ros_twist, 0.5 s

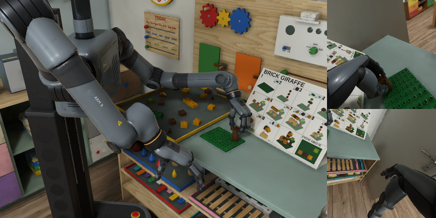R 395 -315 889, 0 0 -100, 100 0 0, 96, tips 17 -13 122, 29 106 123, 6 107 125, -18 107 121. L 615 176 764, -10 -14 -98, -71 70 -3, 23, tips 16 -25 123, 25 -65 125, 6 -64 124, -14 -43 56. Base. Camera 438 -987 1464, -11 88 -47, 99 12 -1

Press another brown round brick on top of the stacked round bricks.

right_twist: {linear: {x: 0.000, y: 0.000, z: 0.000}, angular: {x: 0.00, y: 0.00, z: 0.00}}
right_gripper: {position: 0.096}
right_thumb: {thumb_x: 0.000, thumb_y: 0.000, thumb_z: 0.000}
right_index: {index_x: 0.000, index_y: 0.000, index_z: 0.000}
right_middle: {middle_x: 0.000, middle_y: 0.000, middle_z: 0.000}
right_ring: {ring_x: 0.000, ring_y: 0.000, ring_z: 0.000}
left_twist: {linear: {x: 0.000, y: 0.000, z: 0.002}, angular: {x: 0.00, y: 0.00, z: 0.00}}
left_gripper: {position: 0.038}
left_thumb: {thumb_x: -0.001, thumb_y: 0.039, thumb_z: 0.007}
left_index: {index_x: 0.003, index_y: -0.036, index_z: 0.002}
left_middle: {middle_x: 0.000, middle_y: -0.033, middle_z: 0.004}
left_ring: {ring_x: 0.000, ring_y: 0.001, ring_z: 0.008}
cmd_vel: {linear: {x: 0.000, y: 0.000}, angular: {z: 0.000}}
